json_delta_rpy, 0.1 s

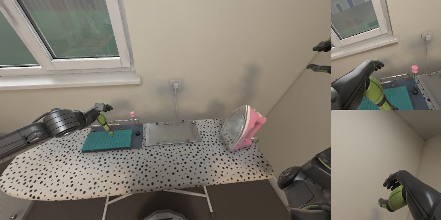R 432 -501 1301, 89 2 -46, 46 -16 87, 35, tips 15 22 125, 21 72 125, 4 73 125, -12 73 122, -27 75 109. L 502 202 1020, 23 -33 -91, -96 -23 -16, 96, tips 15 21 118, 21 -114 119, 4 -116 120, -13 -116 117, -29 -113 96. Base. Head -6 43. Camera 105 -9 1433, 73 -7 -68, -10 -100 0

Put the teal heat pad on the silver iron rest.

{"right": {"position": {"x": 0.3, "y": 16.8, "z": -16.7}, "rotation": {"roll": 0.2, "pitch": 3.7, "yaw": 5.6}, "grip": 0.38}, "left": {"position": {"x": -8.7, "y": 13.9, "z": -18.8}, "rotation": {"roll": 4.6, "pitch": 2.8, "yaw": -2.2}}}
